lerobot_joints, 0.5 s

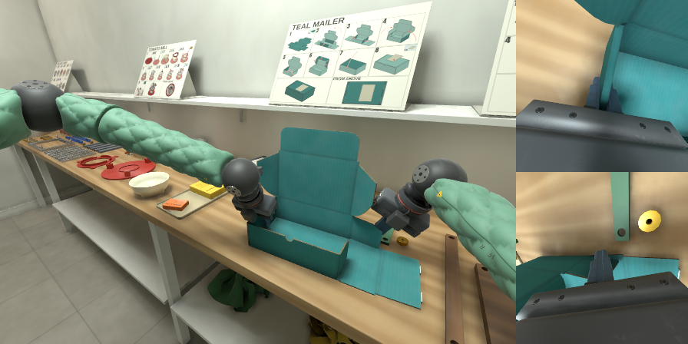R joints 67 49 -59 80 -88 80 -151, 933 -360 840, 15 44 -88, -3 -89 -45, 0. L joints 102 18 -112 97 -112 65 85, 857 -73 832, 48 -2 -88, -3 -100 0, 9. Torso joints 540. Base. Camera 355 -344 1229, 80 46 -39, 48 -87 -3
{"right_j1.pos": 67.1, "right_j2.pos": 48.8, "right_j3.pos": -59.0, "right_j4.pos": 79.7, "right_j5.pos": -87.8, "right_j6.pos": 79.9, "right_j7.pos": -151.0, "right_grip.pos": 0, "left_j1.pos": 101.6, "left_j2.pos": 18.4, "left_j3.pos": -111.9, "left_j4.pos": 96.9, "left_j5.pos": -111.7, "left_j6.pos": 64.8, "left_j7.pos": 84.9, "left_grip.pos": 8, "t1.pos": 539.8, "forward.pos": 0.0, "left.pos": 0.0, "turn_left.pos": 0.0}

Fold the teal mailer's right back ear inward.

{"right_j1.pos": 58.0, "right_j2.pos": 54.5, "right_j3.pos": -53.6, "right_j4.pos": 91.5, "right_j5.pos": -79.2, "right_j6.pos": 66.4, "right_j7.pos": -147.6, "right_grip.pos": 0, "left_j1.pos": 101.5, "left_j2.pos": 18.5, "left_j3.pos": -111.9, "left_j4.pos": 96.9, "left_j5.pos": -112.0, "left_j6.pos": 64.6, "left_j7.pos": 85.1, "left_grip.pos": 1, "t1.pos": 539.8, "forward.pos": 0.1, "left.pos": 0.1, "turn_left.pos": 0.1}
